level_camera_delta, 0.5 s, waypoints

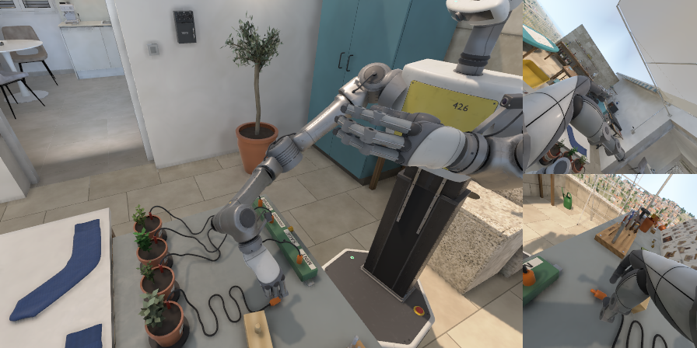R 47 709 444, 11 99 7, 56 -1 -83, 18, tips 16 27 122, 17 75 123, 7 47 80, -11 43 71. L 170 164 413, -71 -12 70, 68 15 72, 104, tips 9 10 133, 25 -112 135, 7 -113 135, -11 -113 131. Base. Camera 777, 1 58 82, 100 -2 0

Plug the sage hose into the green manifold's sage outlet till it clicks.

R502524486505500493501t501500500i500500500m500500500r500500500 L501500501500500500500 B500500500
